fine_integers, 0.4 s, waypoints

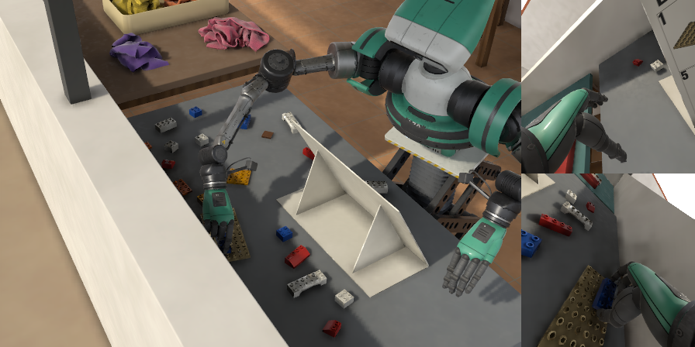R 715 -171 29, 15 4 -99, 49 87 11, 36, tips 13 14 124, 13 86 124, 6 45 62, -10 43 56, -22 41 51. L 472 364 148, 0 1 -100, -100 0 0, 96, tips 15 12 123, 21 -106 124, 4 -106 125, -13 -107 122, -28 -104 102. Base. Camera 1455 724 1189, -54 -56 -63, -72 70 0
71535,-17070,2884,7668,29017,1219,3610,1258,1441,12408,1257,8584,12421,635,4518,6221,-981,4303,5557,-2168,4138,5058,47192,36406,14778,-22178,22163,41,9600,1505,1198,12309,2111,-10565,12424,397,-10619,12530,-1255,-10691,12154,-2813,-10440,10221,0,0,0

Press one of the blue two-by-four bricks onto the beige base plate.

72057,-16864,2603,7798,29506,761,2116,1652,5778,10933,2175,3310,10695,641,4441,6271,-991,4323,5519,-2130,4140,5064,47260,36388,14737,-22182,22167,54,9600,1502,1196,12309,2112,-10564,12424,397,-10617,12530,-1257,-10692,12153,-2815,-10438,10221,1,1,1
